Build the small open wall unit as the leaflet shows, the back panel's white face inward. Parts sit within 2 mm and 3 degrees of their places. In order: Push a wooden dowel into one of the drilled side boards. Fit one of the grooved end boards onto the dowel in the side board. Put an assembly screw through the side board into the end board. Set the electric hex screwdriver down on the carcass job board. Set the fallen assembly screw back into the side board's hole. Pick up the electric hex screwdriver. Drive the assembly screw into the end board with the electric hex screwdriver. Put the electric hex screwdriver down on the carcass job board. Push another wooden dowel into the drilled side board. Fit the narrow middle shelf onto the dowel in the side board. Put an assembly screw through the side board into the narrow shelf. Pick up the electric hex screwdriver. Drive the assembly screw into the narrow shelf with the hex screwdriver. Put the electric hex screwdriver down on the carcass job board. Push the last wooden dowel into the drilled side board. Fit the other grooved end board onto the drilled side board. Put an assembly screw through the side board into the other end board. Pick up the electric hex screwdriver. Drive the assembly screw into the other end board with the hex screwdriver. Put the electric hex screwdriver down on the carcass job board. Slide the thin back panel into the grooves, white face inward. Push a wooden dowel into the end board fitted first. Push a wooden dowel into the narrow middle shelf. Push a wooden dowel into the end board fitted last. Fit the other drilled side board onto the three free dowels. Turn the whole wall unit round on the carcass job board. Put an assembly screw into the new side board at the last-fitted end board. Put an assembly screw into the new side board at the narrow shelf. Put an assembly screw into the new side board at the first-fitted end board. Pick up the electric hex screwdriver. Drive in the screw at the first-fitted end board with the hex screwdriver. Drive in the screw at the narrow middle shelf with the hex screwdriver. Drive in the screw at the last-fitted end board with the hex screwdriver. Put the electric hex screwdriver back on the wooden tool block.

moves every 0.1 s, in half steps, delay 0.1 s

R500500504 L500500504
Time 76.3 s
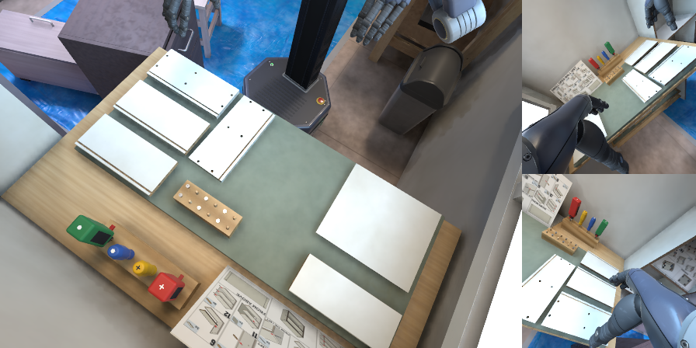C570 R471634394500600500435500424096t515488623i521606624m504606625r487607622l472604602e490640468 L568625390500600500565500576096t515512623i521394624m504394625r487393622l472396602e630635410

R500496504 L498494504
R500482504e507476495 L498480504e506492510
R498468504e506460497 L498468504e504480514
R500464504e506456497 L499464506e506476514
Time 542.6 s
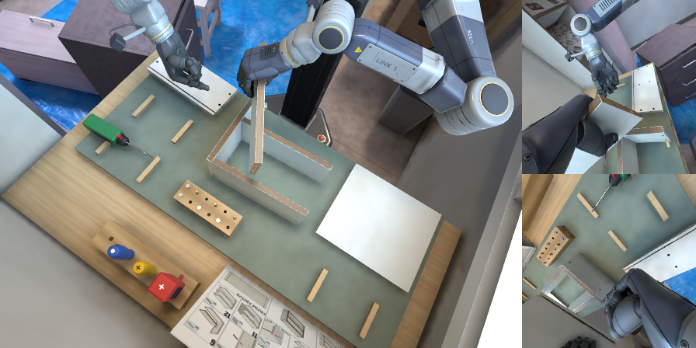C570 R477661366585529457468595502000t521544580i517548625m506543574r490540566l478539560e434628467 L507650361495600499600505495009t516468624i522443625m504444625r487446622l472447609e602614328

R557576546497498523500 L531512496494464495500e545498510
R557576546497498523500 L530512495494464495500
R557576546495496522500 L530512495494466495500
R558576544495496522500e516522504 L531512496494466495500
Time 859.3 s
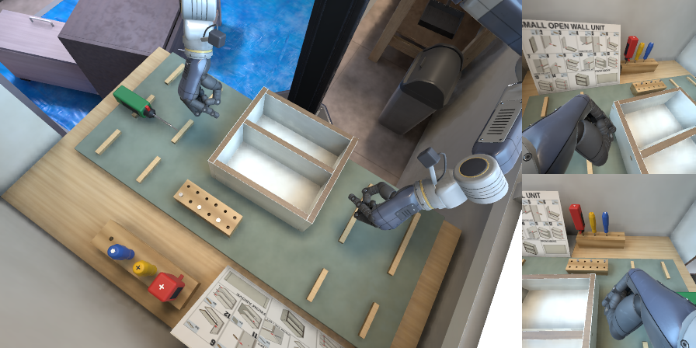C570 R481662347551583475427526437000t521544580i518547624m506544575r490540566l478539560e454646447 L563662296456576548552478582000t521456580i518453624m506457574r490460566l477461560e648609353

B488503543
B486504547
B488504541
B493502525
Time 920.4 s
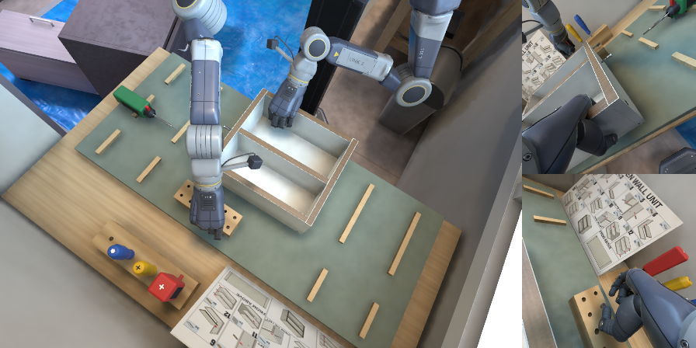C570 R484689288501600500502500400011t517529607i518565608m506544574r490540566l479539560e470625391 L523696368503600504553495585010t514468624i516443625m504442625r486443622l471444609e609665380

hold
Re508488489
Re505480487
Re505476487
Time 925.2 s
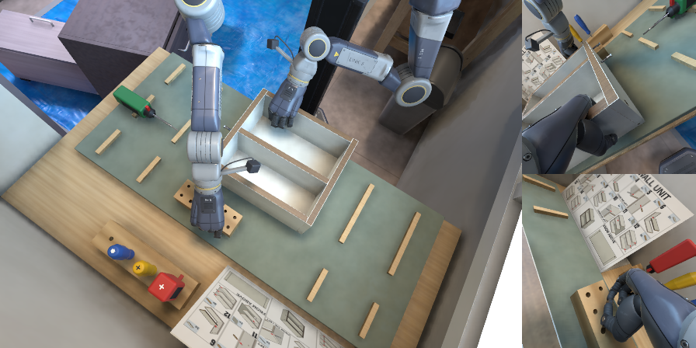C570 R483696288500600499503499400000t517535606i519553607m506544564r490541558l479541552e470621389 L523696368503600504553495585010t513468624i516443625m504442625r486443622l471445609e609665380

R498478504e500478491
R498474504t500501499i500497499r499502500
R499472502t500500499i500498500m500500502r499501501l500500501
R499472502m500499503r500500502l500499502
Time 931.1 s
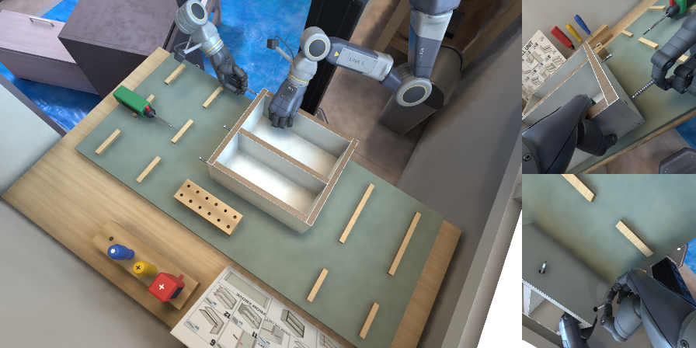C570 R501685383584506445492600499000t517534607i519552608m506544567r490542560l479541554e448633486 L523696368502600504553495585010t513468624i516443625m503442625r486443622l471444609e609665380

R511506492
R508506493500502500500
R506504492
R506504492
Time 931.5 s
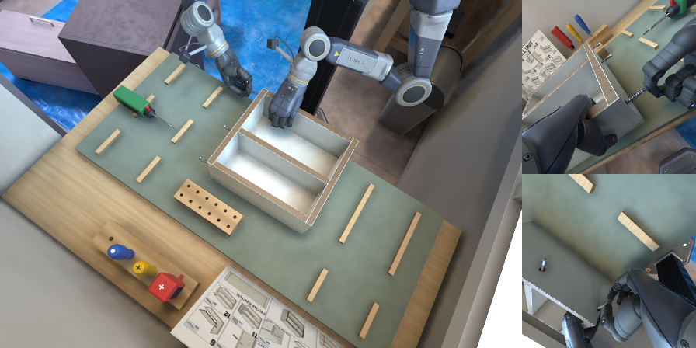C570 R505685381582505443493600498000t517534607i519552608m506544567r490542560l479541554e448634485 L523696368503600504553495585010t513468624i516443625m503442625r486443622l471444609e609665380

R506504492
R507504495 Lt500468486m500506498r501505498l502504498
R505504496
R502504496
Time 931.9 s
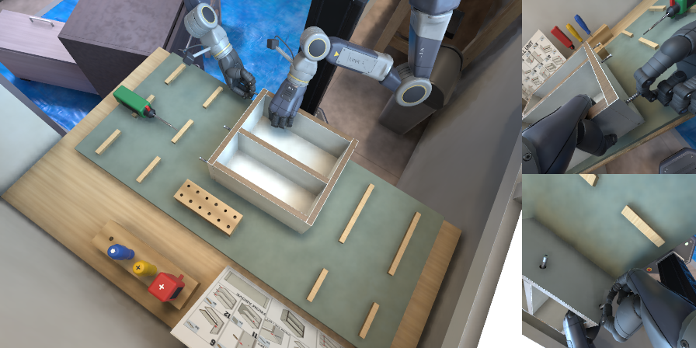C570 R507685380582505443493600498000t517534607i519552608m506544567r490542560l479541554e448635484 L523696368502600504553495585010t513468624i516443625m503442625r486443622l471444609e609665380

hold
hold
hold
Ri500499499
Rt500500499i500499500
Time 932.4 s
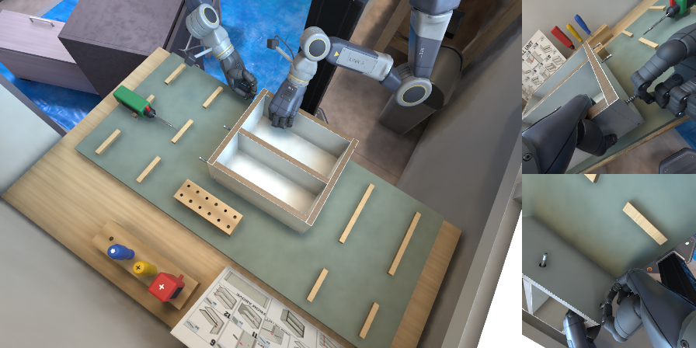C570 R507685379582505443493600498000t517534607i519552608m506544567r490542560l479541554e447635483 L523696368502600504553495585010t513468624i516443625m503442625r486443622l471444609e609665380

Rt500498500i500501500
Rt500497500i500503500
Rt500496500i500504499
Rt500493501i499511500m500500502r500499502l500499501
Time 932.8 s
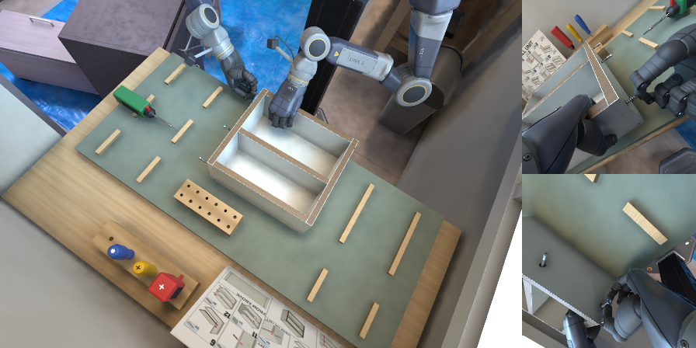C570 R507685379582505443493600498003t517532607i519554608m506544567r490542560l479541554e447635483 L523696368502600504553495585010t513468624i516443625m503442625r486443622l471444609e609665380

Rt500496500r500498503
Rt500500499m500500505r500499505l500500503
Rt500502499m500500505
Ri499501500r500500502l500500503
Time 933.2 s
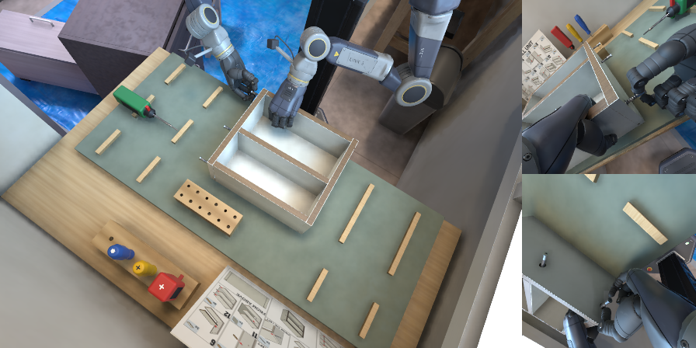C570 R507685379582505443493600498011t517528606i518564608m506544571r490540564l478540556e447635483 L523696368502600504553495585010t513468624i516443625m503442625r486443622l471444609e609665380

Rr500500502
hold
Rl500499501
hold
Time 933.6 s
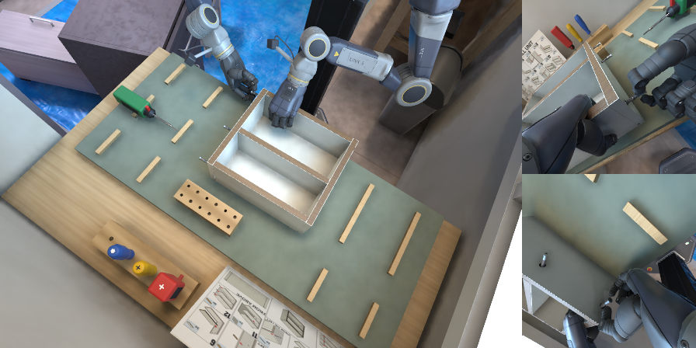C570 R507685379582505443493600498011t517529606i517565608m506544574r490540566l478540558e447635483 L523696368502600504553495585010t513468624i516443625m503442625r486443622l471444609e609665380

Lm501506497l501504499
R493504501
R489504503
R482502509l501500500
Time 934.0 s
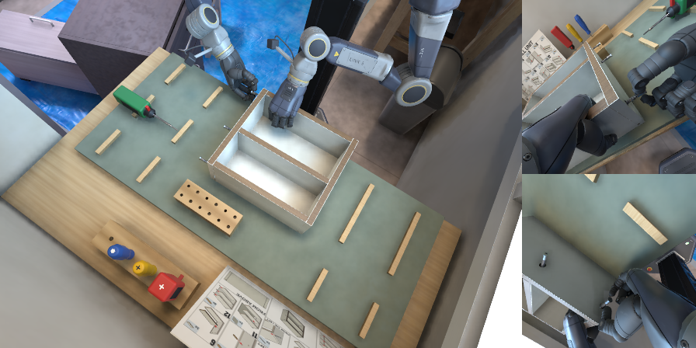C570 R507685380582505443493600498011t517529606i517565608m506544574r490540566l478539559e448635483 L523696368502600504553495585010t513468624i516443625m503442625r486443622l470444609e609665380

R474500516
R466494521
R458484528
R452472531
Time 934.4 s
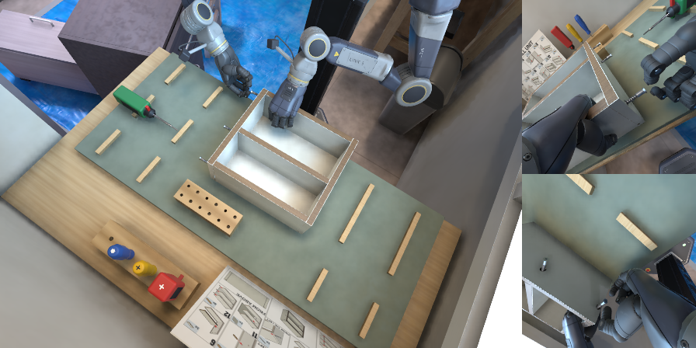C570 R502683383582505443493600498011t517529606i517565608m506544574r490540566l479539559e449631489 L523696368502600504553495585010t513468624i516443625m503442625r486443622l470444609e609665380

R451464533
R458468528
R470478518
R479488509
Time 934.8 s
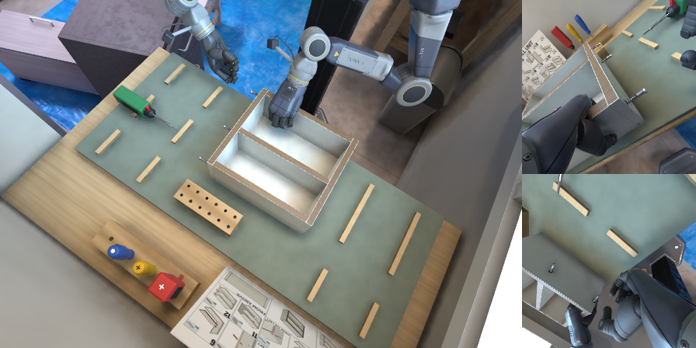C570 R492676390582505443493600499011t517529606i517565608m506544574r490540566l479539559e450625496 L523696368502600504553495585010t513468624i516443625m503442625r486443622l470444609e609665379

hold
R496502500
hold
Ll503505499
Rt500499501i500501502m500500501
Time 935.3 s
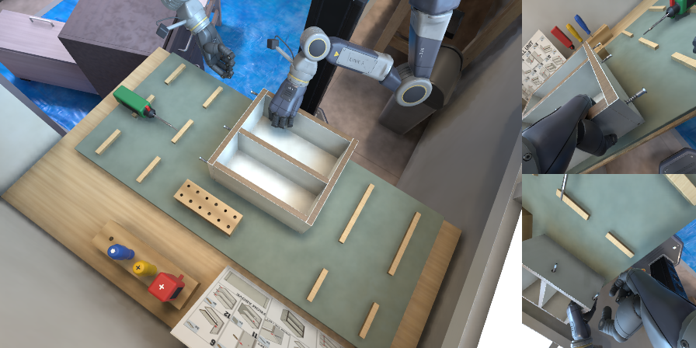C570 R491674391582505443493600498011t517529606i517565608m506544574r490540566l479539559e451625497 L523696368502600504553495585010t513468624i516443625m503442625r486443622l470445609e609665380

Rt501493509i499509511m499500511r500499505l500499501
Rt501479517i498523517m498514535r499500523l501497515
Rt500469516i501533513m498537547r497526549l499509538
Rt498469507i503526504m499557536r496557548l493542546
Rt497481500i503514498m500549514r499558528l491562527
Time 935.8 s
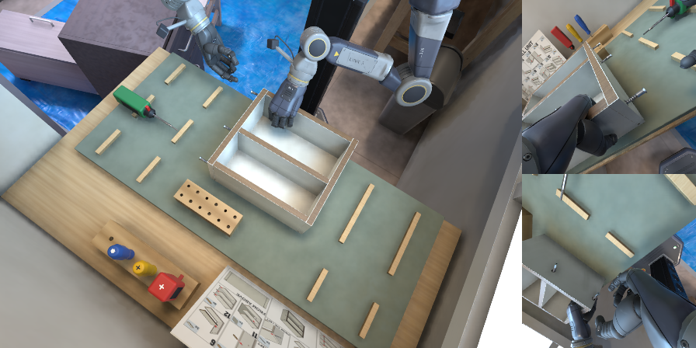C570 R491674391582505443493600498065t518502625i517597626m504568619r488552608l479541590e451625497 L523696368502600504553495585010t513468624i516443625m503442625r486443622l470445609e609665379

Rt498490498i504505498m500525501r500535506l495550504
Rt499496499m500509499r501516498l499526493
Rm500503500r500509498l500510495
Rl500505497
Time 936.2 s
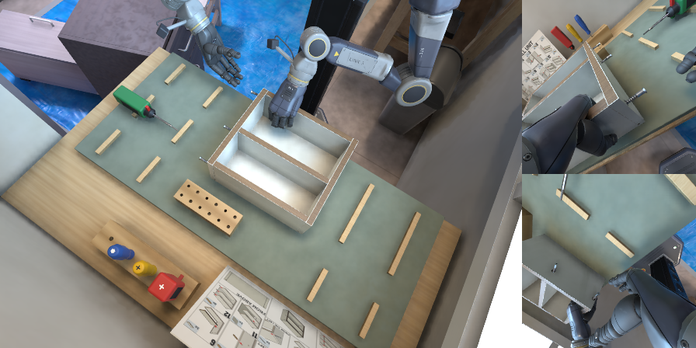C570 R491674391582505443493600498096t515488623i521601626m504605625r488603622l472601604e451625497 L523696368502600504553495585010t513468624i516443625m503442625r486443622l470445609e609665380

R494504499t500511501i500497499m500493500r500495500l500496502
R486502497498496504500t500517502i500491500m500488500r500488500l500490505
R478502495496492512500t500515501i500490500m500488500r500488500l500489505e481488485
R465500493492488519500t500511500i500489500m500488500r500489500e475482482
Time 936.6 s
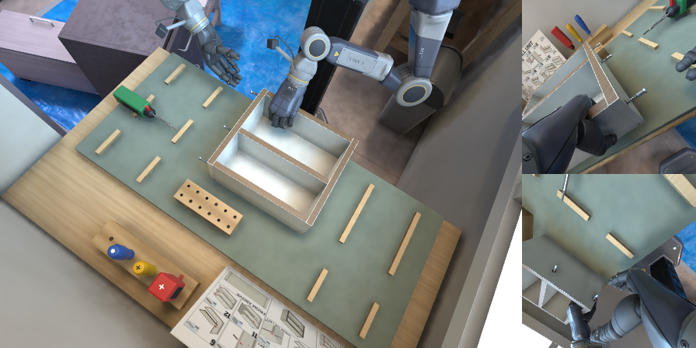C570 R490674391583505444492600498085t515498624i521596626m504599625r488599622l472596606e450625497 L523696368502600504553495585010t513468624i516443625m503442625r486443622l470445609e609665379

R455498490491486522500t500504500i500496500m500490500r500495500l500495501
R449498489490484527500t500504500i500496500m500495500r500495500
R447498490489482530500t500501500i500501500m500501500r500495500
R447498490489482530500t500506500i500498500m500501500
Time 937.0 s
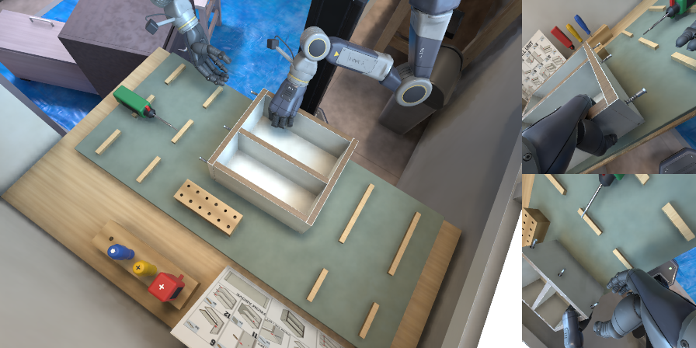C570 R480673389587519454473595488064t515508625i521587626m504586625r488588622l472587609e445620493 L523696368503600504553495585010t513468624i516443625m503442625r486443622l470445609e609665379

R447498488490482528500t500501500i500497500m500498500
R447496488490482528500t500502500i500499500
R446496487490482528500t500498500m500499500
R447498488489482530500i500499500m500499500
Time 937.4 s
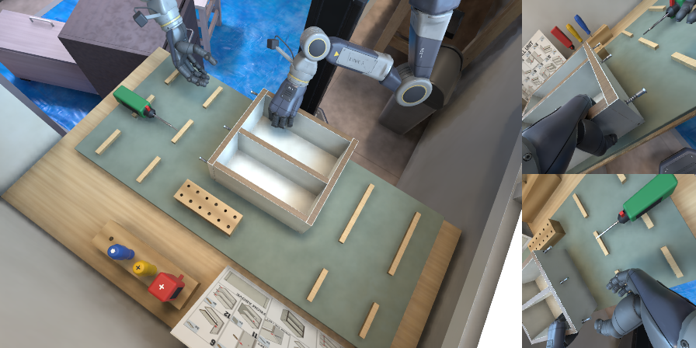C570 R469672387587535464455586474060t515511625i521586626m504585625r488585622l472587609e442617490 L523696368502600504553495585010t513468624i516443625m503442625r486443622l470445609e609665379

R448498491489482530500
R449498489488482527500e485482485
R449500489488482527500
R448502491489482530500
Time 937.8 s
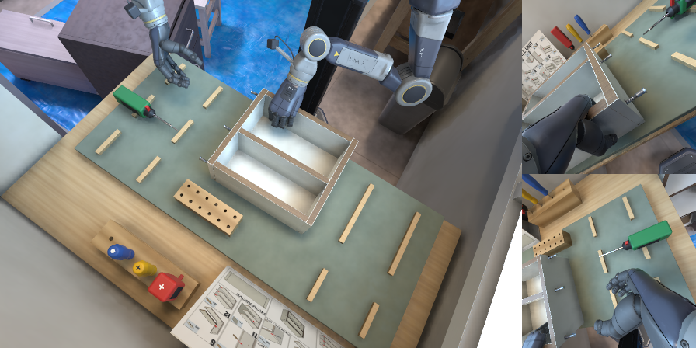C570 R458672384582551472442571459061t515509625i521585626m504585625r488585622l472587609e440615488 L523696368502600504553495585010t513468624i516443625m503442625r486443622l470445609e609665379

R449506489489484530500
R449512489490484528500
R449516489490482528500
R448518491490482528500
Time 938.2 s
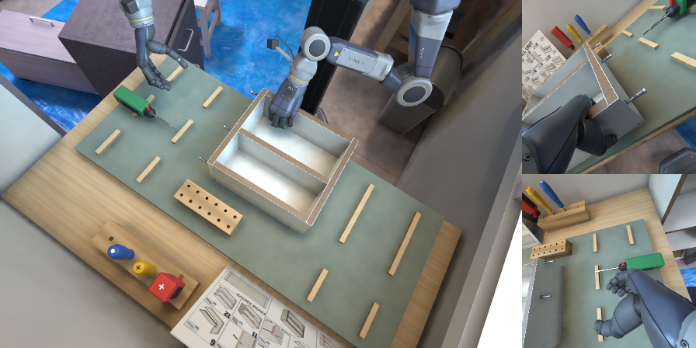C570 R449673383573564477435555447061t515509625i521585626m504585625r488585622l472587609e439615486 L523696368502600504553495585010t513468624i516443625m503442625r486443622l470445609e609665379

R451518490489482530500e494498490
R451518490489482530500e495498493
R450518492490482528500e497504492
R450518492490482528500e499508493
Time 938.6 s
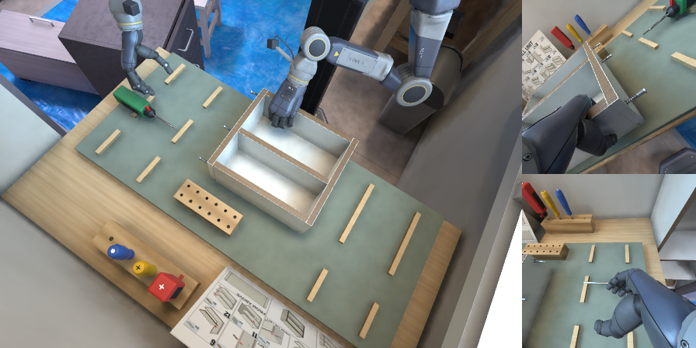C570 R436677380558579481434532432061t515509625i521585626m504585625r488585622l472587609e439617485 L523696368502600504553495585010t513468624i516443625m503442625r486443622l470445609e609665379

R451518490489482530500e499510493
R450520492489484530500e501512494
R450520492488484527500e503514495
R454518494489484526500
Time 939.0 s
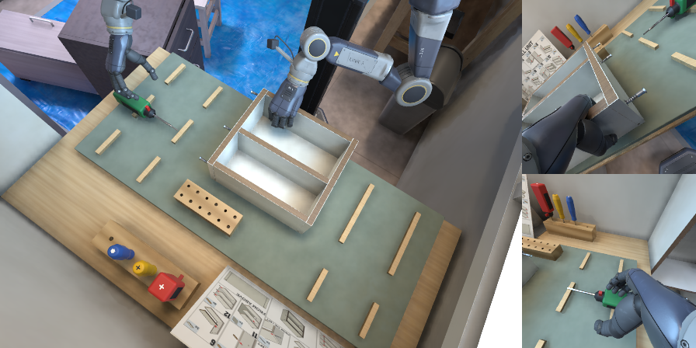C570 R427680378543588480438513422061t515509625i521585626m504585625r488585622l472587609e439620484 L523696368503600504553495585010t513468624i516443625m503442625r486443622l470445609e609665379

R458516494491486525500
R469514495492490519500
R479510498496492512500
hold
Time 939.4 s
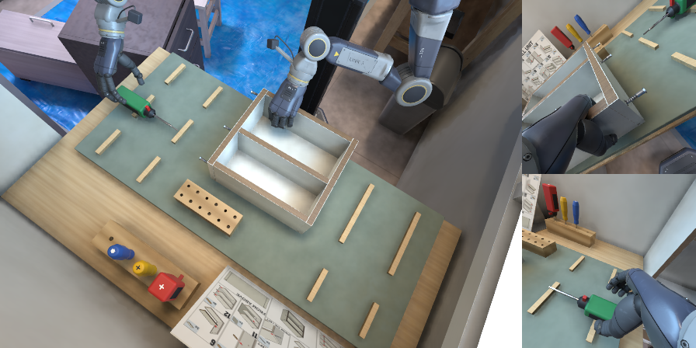C570 R418683377530593477446497416061t515509625i521585626m504585625r488585622l472587609e441624483 L523696368503600504553495585010t513468624i516443625m503442625r486443622l470445609e609665379

R494504499
hold
hold
R498514499499502502500t500501500i500499500m500498500r500499500l500498500
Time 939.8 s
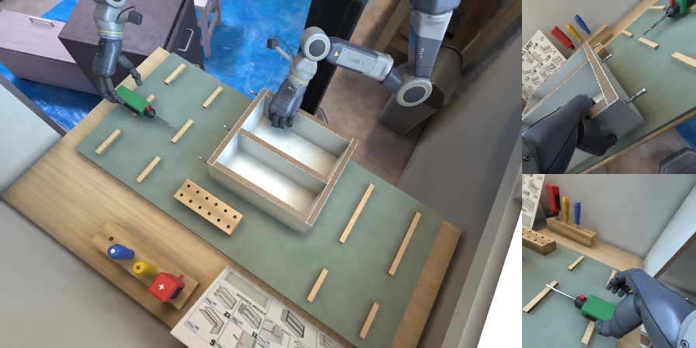C570 R417684377528593478448495415061t515509625i521585626m504585625r488585622l472587609e441625483 L523696368503600504553495585010t513468624i516443625m503442625r486443622l470445609e609665379

R502524496495502504500t500502500m500499500r500498500l500497500
R506534492495500506500t500507500i500497500m500498500
R509542491496502507500t500501500i500500499m500499500
R507546490t500505500i500497500m500497500
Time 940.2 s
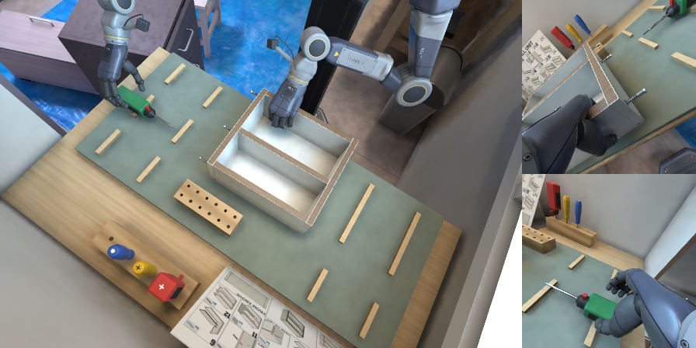C570 R419690375524594474447490416055t515513625i521582625m504583625r488583622l472584609e443629483 L523696368503600504553495585010t513468624i516443625m503442625r486443622l470445609e609665379

R506546489499500502500t500498500i500499500m500499500e500512487
R503538490
R500528496
R497516496
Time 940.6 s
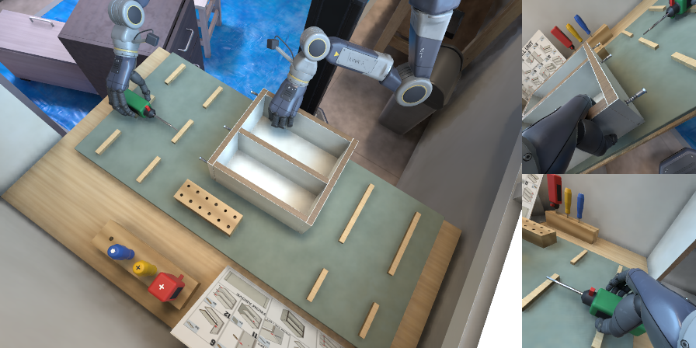C570 R421697373523594474447489416055t515512625i521581625m504582625r488583622l472584609e444632481 L523696368503600504553495585010t513468624i516443625m503442625r486443622l470445609e609665379

hold
R495506502
hold
Rt500504500i500496500m500496500r500496500l500496500
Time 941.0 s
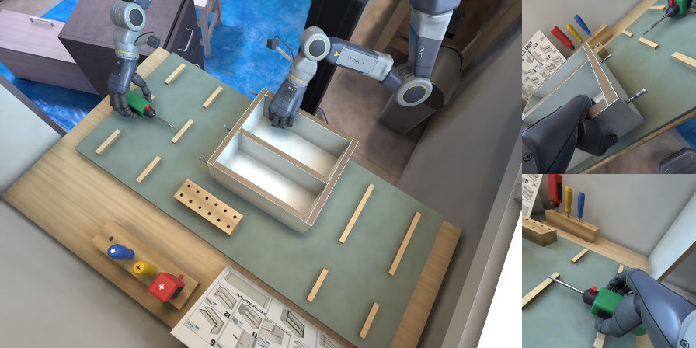C570 R421698373523594474447489416055t515512625i521581625m504582625r488583622l472584609e444632481 L523696368503600504553495585010t513468624i516443625m503442625r486443622l470445609e609665379

Ri500495500m500495500r500495500l500495500
Rt500505500i500495500m500495500r500495500l500495500
Rt500504500i500495500m500495500r500495500l500495500
Rt500504500i500495500m500495500r500495500l500495500
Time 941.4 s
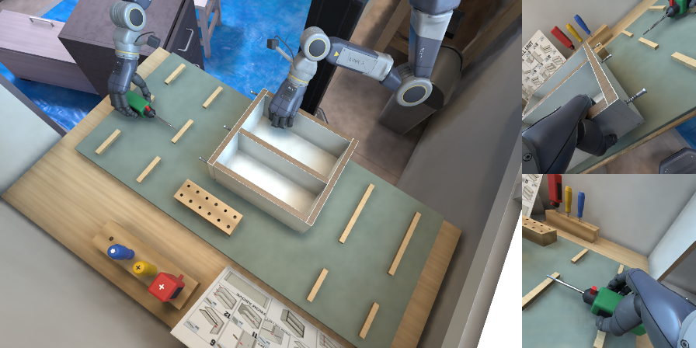C570 R421698373523594474447489416044t516517625i521575625m504576625r488577622l472578609e444632481 L523696368503600504553495585010t513468624i516443625m503442625r486443622l470445609e609665379

Rt499504500i500495500m500495500r500495500l500495500
Rt499500500i500495500m500495500r500495500l500495500
Rt500501500i500499500m499500500r500494500l500494500
Rt501512498i500494499m500498499r500495500
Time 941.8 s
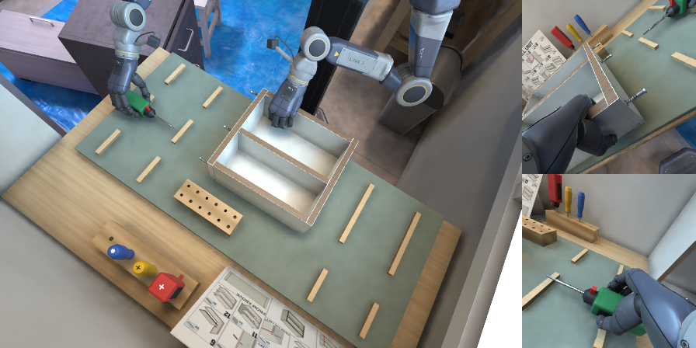C570 R421697373523594474447489416040t515517625i521572626m504572626r488571622l472571609e444632480 L523696368503600504553495585010t513468624i516443625m503442625r486443622l470445609e609665379

Rt502524494i500490497m500496498r500497499l501499500
Rt502531491i500485496m500493498r500496499l501498500
hold
Ri499483496m500492498
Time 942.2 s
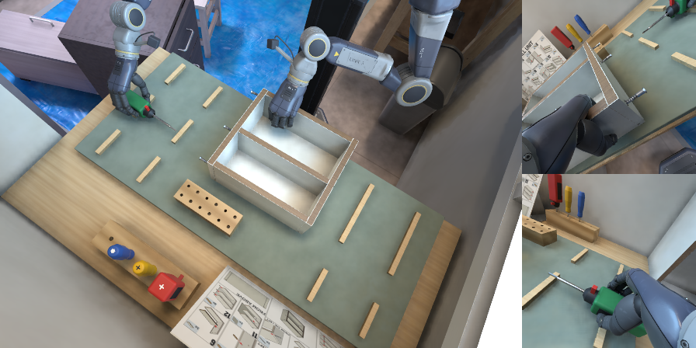C570 R421698373523594474447489416037t516520624i521572625m504571625r488570622l472570609e444632481 L523696368503600504553495585010t513468624i516443625m503442625r486443622l470445609e609665379

hold
Rr500495499
R494504499
R494498499
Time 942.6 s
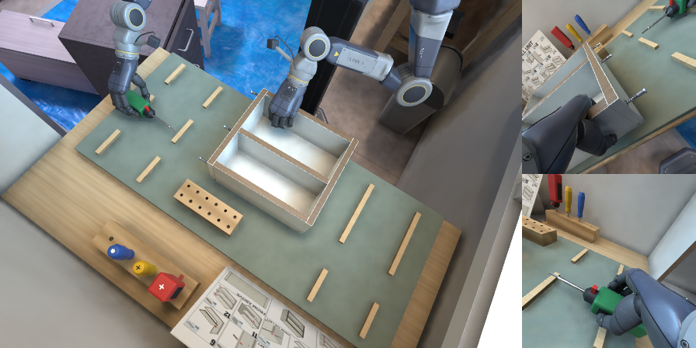C570 R421698373523594474447489416037t517520624i520572625m504571625r487569622l472569609e444632480 L523696368503600504553495585010t513468624i516443625m503442625r486443622l470445609e609665379

R496488500
R496474503
R503464506503500499500t500529492
R522464514509500496500
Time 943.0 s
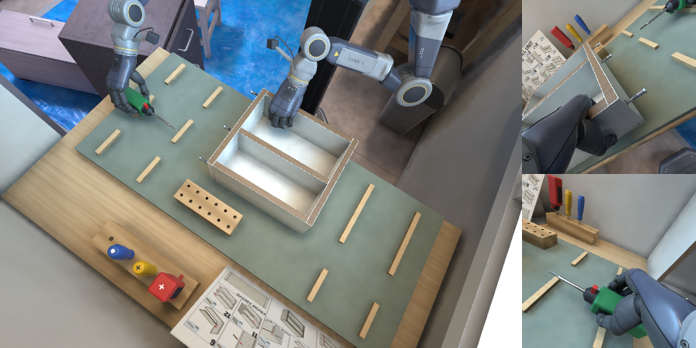C570 R422692374523594474447490416037t517520625i520572625m504571625r487569622l472569609e443629482 L523696368503600504553495585010t513468624i516443625m503442625r486443622l470445609e609665379

R545470522515498490500e486462513
R566478530521496486500e486460513
R580484537526496484500t499529491l500498500e487464507
R585488540529498484500e487468502
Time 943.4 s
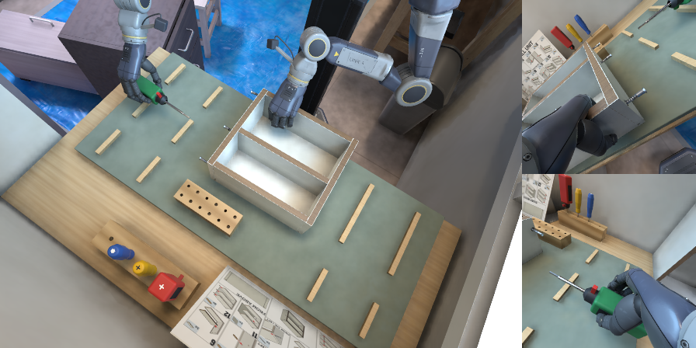C570 R437686381532594489448508415037t516520625i520572625m504571625r487569622l472569609e441622486 L523696368503600504553495585010t513468624i516443625m503442625r486443622l470445609e609665379

R587488541527498483500e487470495
R587492541527496483500e487476495
R586494543525496484500e489480492
R582500546522496484500e492486494
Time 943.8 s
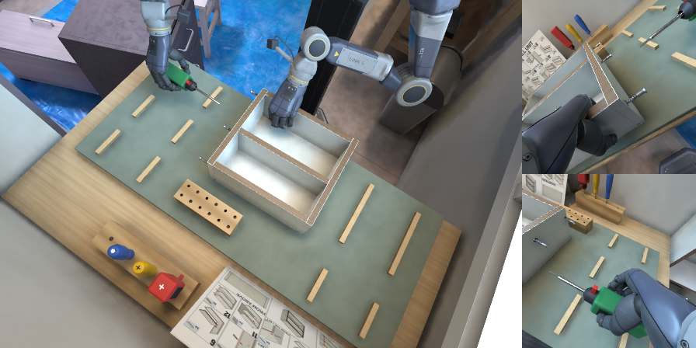C570 R457684391543590508452530418037t516520624i520572625m503571625r487569622l472569610e440616487 L523696368503600504553495585010t513468624i516443625m503442625r486443622l470445609e609665379

R572504544520496488500e495494497
R552506534514498491500e496498491
R532506521507498495500
R515504510t498529491r501495499l501498499
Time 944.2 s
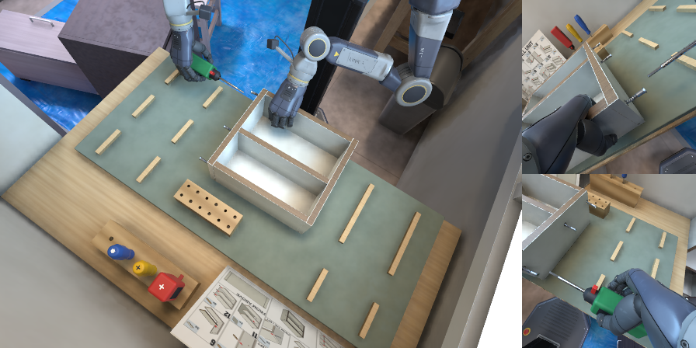C570 R470684399548586518455541421037t516520624i520572625m503571625r487569622l472569610e440615488 L523696368503600504553495585010t513468624i516443625m503442625r486443622l470445609e609665379

hold
hold
R496502500503500499500
hold
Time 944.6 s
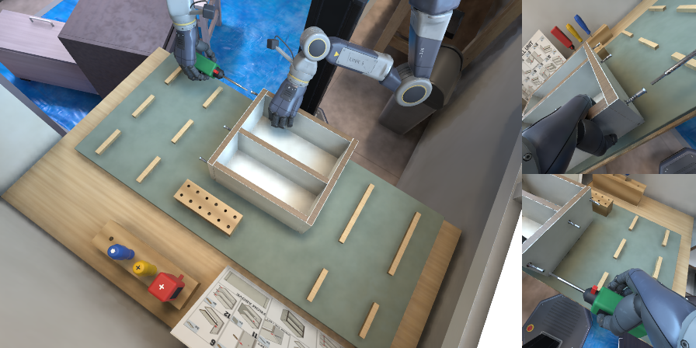C570 R471684400548586519456542421037t515520624i520572625m503571625r487570622l472569609e440615488 L523696368503600504553495585010t513468624i516443625m503442625r486443622l470445609e609665379

R496502500500500500500
hold
hold
R497502496
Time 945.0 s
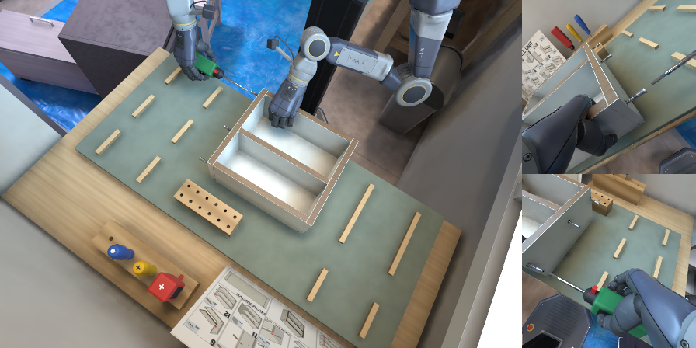C570 R471684400548586519456542421037t515520624i520572625m503571625r487570622l472569609e440615488 L523696368503600504553495585010t513468624i516443625m503442625r486443622l470445609e609665379

R497504496499498497500
R500506496497498496500
R502506496497498496500
R500504496499498497500
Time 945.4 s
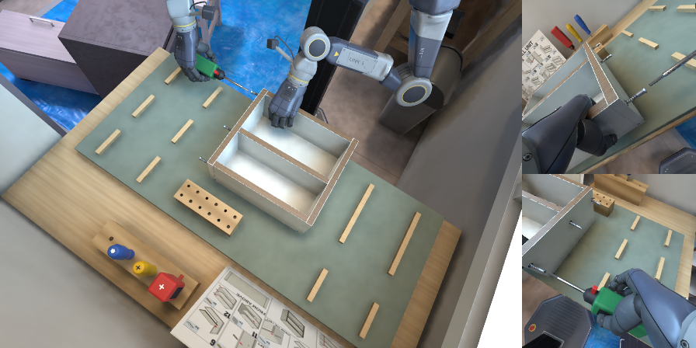C570 R472685399550585518458542420037t515520624i520571625m503571625r487570622l472569609e441616488 L523696368503600504553495585010t513468624i516443625m503442625r486443622l470445609e609665379

R499504497
hold
hold
hold
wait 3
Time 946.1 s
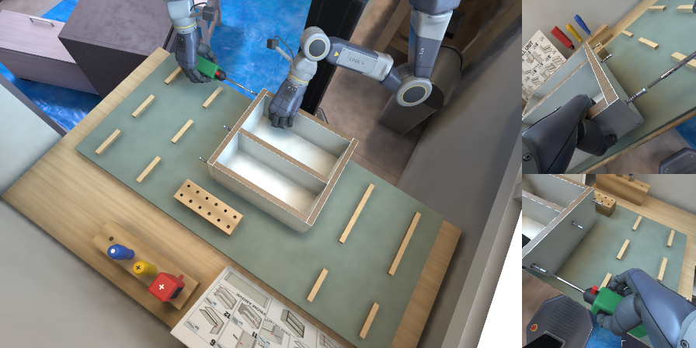C570 R472685399550585518458542419037t515520624i520571625m503571625r487570622l472569609e440617488 L523696368503600504553495585010t513468624i516443625m503442625r486443622l470445609e609665379

R498500499
hold
hold
R496502498
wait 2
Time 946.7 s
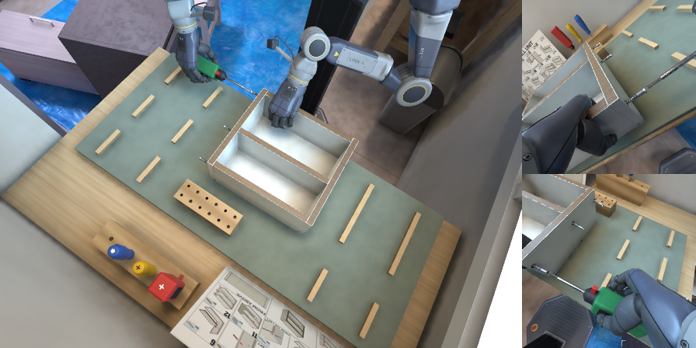C570 R473685398550585518458542419037t515520624i520571625m503571625r487570622l472569609e440617487 L523696368503600504553495585010t513468624i516443625m503442625r486443622l470445609e609665379

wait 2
R498502499
Rt498529491r501494498l500498500
R498502499
R499502497
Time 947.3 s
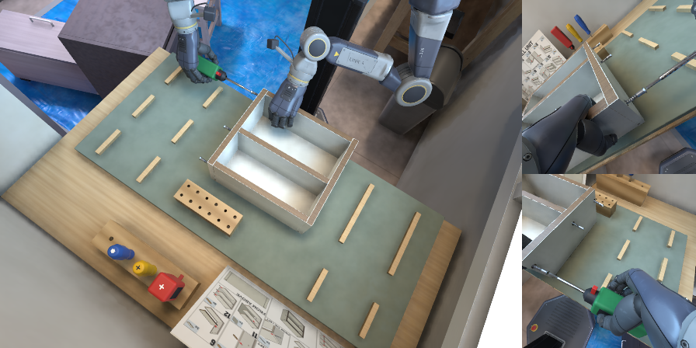C570 R473685398550585518458542419037t515520624i520571625m503571625r488570622l471569609e440617487 L523696368503600504553495585010t513468624i516443625m503442625r486443622l470445609e609665379

R502502496
R502502496
R501502498
R502500496
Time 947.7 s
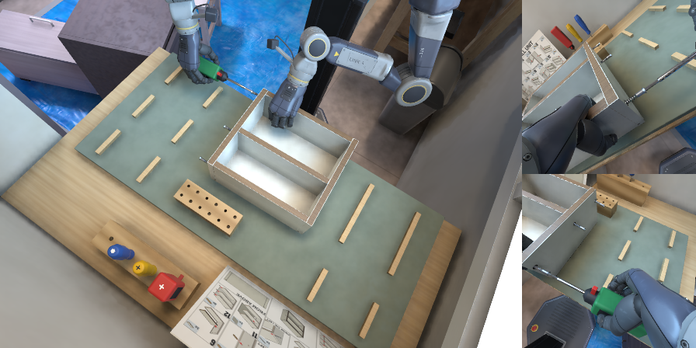C570 R474685398550585518458542419037t515520624i520571625m503571625r488570622l471569609e440617487 L523696368503600504553495585010t513468624i516443625m503442625r486443622l470445609e609665379

R502500496
R504500497
R506498497
R507498495
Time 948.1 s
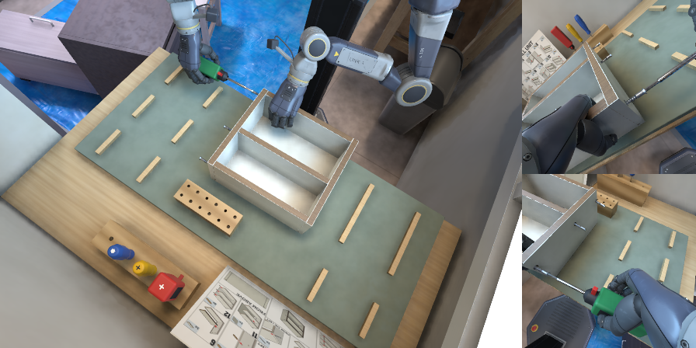C570 R474685398550585518458542420037t513519624i520571625m503571625r488570622l471570609e440618486 L523696368503600504553495585010t512468624i516443625m503443625r486443622l470445609e609665379

R507498495
R510500494
R507500495
R507500495t502530492i501485496m501493498r501495498l502497500
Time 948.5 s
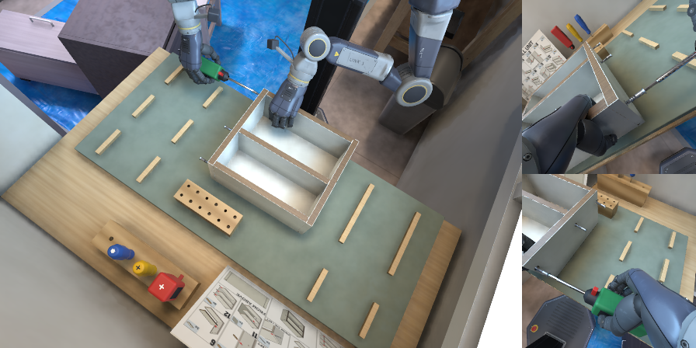C570 R475685397549585518458542420037t513519624i520571625m503571625r488570622l471570609e440618486 L523696368503600504553495585010t512468624i516444625m503443625r486443622l470445609e610665379

R507500495
hold
Ri500486497r500496499l501498500
hold
